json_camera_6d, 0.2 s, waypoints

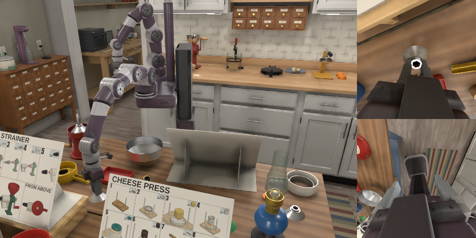R -376 -249 1771, 2 92 40, 9 -40 91, 94. L -360 312 1215, 2 91 41, -64 -30 70, 27. Base. Camera 1588, -1 -91 -40
{"right": {"position": [-0.376, -0.249, 1.771], "rotation": [-0.996, -0.021, 0.087, 0.088, -0.403, 0.911], "gripper": 0.094}, "left": {"position": [-0.360, 0.312, 1.215], "rotation": [-0.765, 0.278, -0.582, -0.644, -0.302, 0.703], "gripper": 0.027}, "base": [0.000, 0.000, 0.000]}

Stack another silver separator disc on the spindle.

{"right": {"position": [-0.376, -0.250, 1.771], "rotation": [-0.996, -0.022, 0.086, 0.088, -0.402, 0.912], "gripper": 0.094}, "left": {"position": [-0.364, 0.265, 1.199], "rotation": [-0.764, 0.276, -0.583, -0.645, -0.302, 0.702], "gripper": 0.000}, "base": [0.000, 0.000, -0.001]}
